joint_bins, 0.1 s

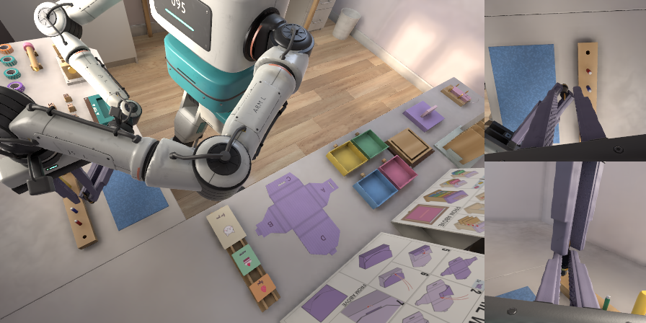R joints 63 20 -113 102 -45 -59 -65, 514 97 96, 80 60 -6, 60 -80 0, 11. L joints 83 22 -80 81 82 -96 -40, 521 100 120, 1 0 -100, 99 -13 1, 25. Torso joints 335. Base. Camera 482 453 661, -47 -26 -84, -68 71 16

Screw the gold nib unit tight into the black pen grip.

128 128 128 128 128 128 128 16 129 128 129 129 129 127 129 51 128 128 128 128
